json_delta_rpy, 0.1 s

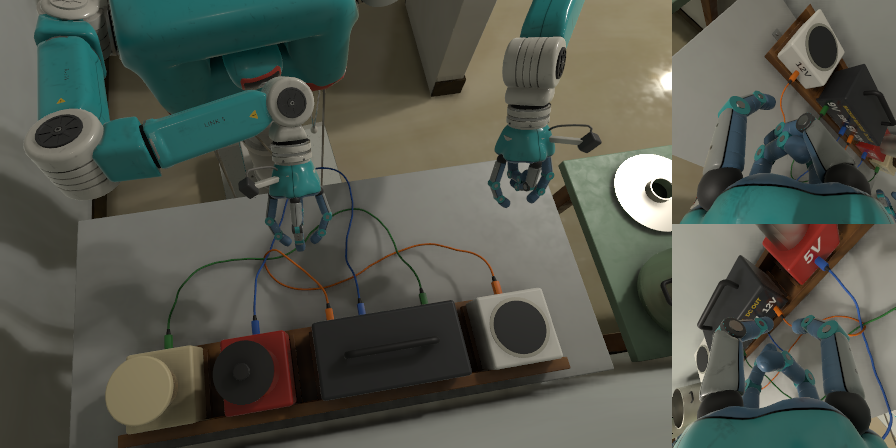R 508 12 180, 75 -13 -65, -64 13 -76, 0, tips 0 -25 123, 21 0 123, 0 -17 79, -21 0 123. L 538 377 188, 66 -6 -75, 75 -5 66, 0, tips 0 -18 96, 21 0 123, 0 16 68, -21 0 123. Base. Camera 724 9 840, -32 9 -94, 26 97 1

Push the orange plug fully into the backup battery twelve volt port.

{"right": {"position": {"x": -0.2, "y": -0.2, "z": 0.3}}}
